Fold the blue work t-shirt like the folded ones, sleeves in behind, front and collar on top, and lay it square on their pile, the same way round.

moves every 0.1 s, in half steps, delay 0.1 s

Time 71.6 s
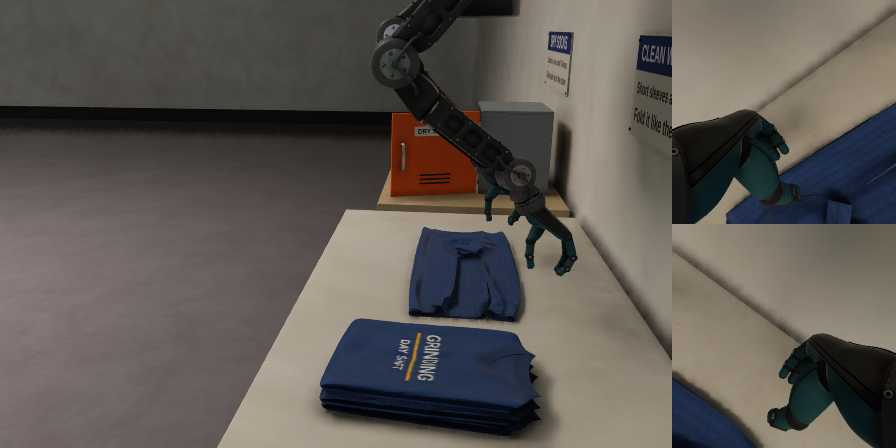C515 R618623613488599501598513484045t515517624i521576625m504577625r488577622e531513614 L615623706487599501402487515044t515482624i521424625m504424625r488423621e539503723

R541484530e517516492 L569486459500500500500e530534504
R538486530e518516490 L567486459e535536510
R535488533e518516490 L564488459e537536514
R531490531e518516487 L560490461e540538520
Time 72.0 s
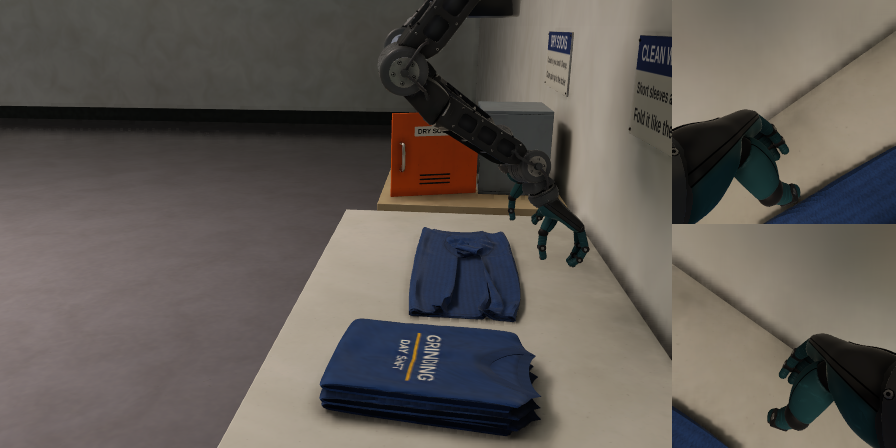C515 R626620619487599502598513484045t515517624i521576625m504577625r488577622e534516612 L629620698487599502402487515044t515482624i521424625m504424625r488423621e545510724

R527490530e518514487 L555490462500500503500e542536523
R524490527e518514484 L550490465e542534520
R520492526500500503500e517512483 L543492469e538528516
R511496517 L526496480e524518510
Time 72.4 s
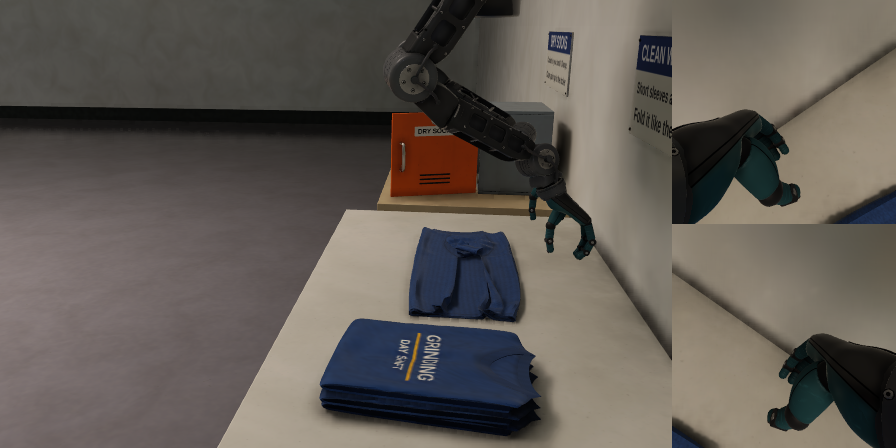C515 R631618625487599502598513484045t515517624i521576625m504577625r488577622e538519609 L640618690486599502402486515044t515482624i521424625m504424625r488423621e554517728

Le510506504
hold
hold
hold
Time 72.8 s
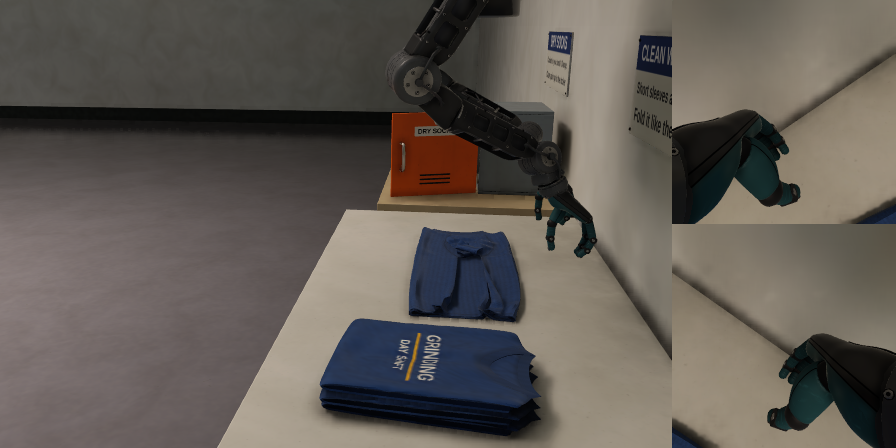C515 R632618627486599502598514484045t515517624i521576625m504577625r488577622e539520608 L642618689486599502402485515044t515482624i521424625m504424625r488423621e557519729

B500500503
B500500509
B500500517
B500500524
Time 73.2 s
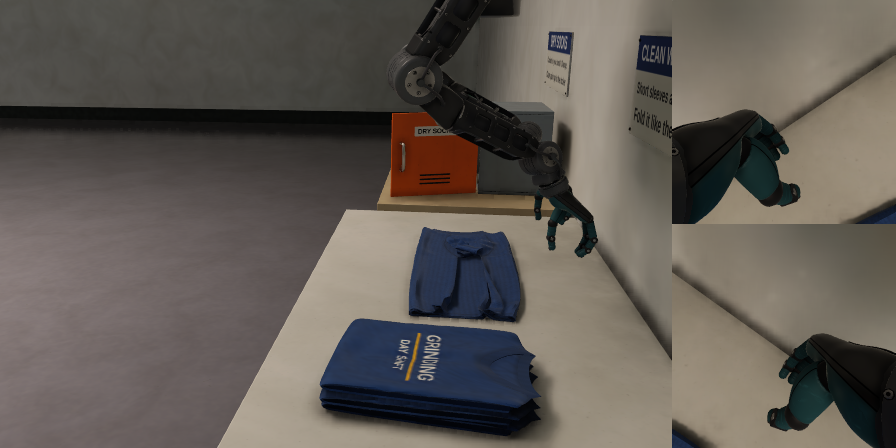C515 R633618628486599502598514486045t515517624i521576625m504577625r488577622e540520608 L641618690486599501402486513044t515482624i521424625m504424625r488423621e556519729

B500500531
B500500538
B500500545
B500500551
